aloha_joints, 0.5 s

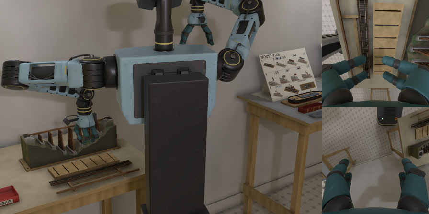R joints 136 40 -121 78 -57 99 121, 508 -258 492, 0 0 -100, 0 100 0, 112, tips 19 -66 131, 19 66 131, -19 66 131, -19 -66 131. L joints 86 72 -116 129 -112 68 81, 337 261 130, 0 1 -100, 94 34 1, 27, tips 18 19 109, 19 -25 110, -19 -24 110, -19 23 109. Torso joints 860. Base. Camera -1327 329 881, 92 -21 -34, -23 -97 0
[1.493, 1.259, -2.032, 2.246, -1.954, 1.180, 1.416, 0.25, 0.018, 0.019, 0.109, 0.019, -0.025, 0.110, -0.019, -0.024, 0.110, -0.019, 0.023, 0.109, 2.379, 0.690, -2.115, 1.358, -0.995, 1.724, 2.114, 1.00, 0.019, -0.066, 0.131, 0.019, 0.066, 0.131, -0.019, 0.066, 0.131, -0.019, -0.066, 0.131, 0.860, 0.000, 0.000, 0.000]

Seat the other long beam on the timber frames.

[1.282, 1.243, -2.152, 2.462, -2.346, 1.160, 1.763, 0.13, 0.018, 0.016, 0.108, 0.019, -0.015, 0.108, -0.019, -0.015, 0.108, -0.019, 0.015, 0.108, 2.376, 0.692, -2.117, 1.363, -0.998, 1.718, 2.115, 1.00, 0.019, -0.066, 0.131, 0.019, 0.066, 0.131, -0.019, 0.066, 0.131, -0.019, -0.066, 0.131, 0.863, 0.000, 0.000, 0.000]
